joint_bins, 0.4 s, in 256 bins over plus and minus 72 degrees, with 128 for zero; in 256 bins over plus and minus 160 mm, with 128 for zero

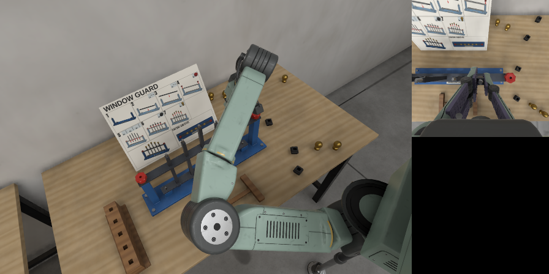R joints -48 110 61 117 79 91 125, 669 -138 301, 40 -15 -91, -35 -94 0, 11. Torso joints 595. Base. Camera 350 318 874, 43 -42 -80, -78 -62 -9

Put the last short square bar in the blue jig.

126 122 137 138 137 121 123 0 128 128 128 128
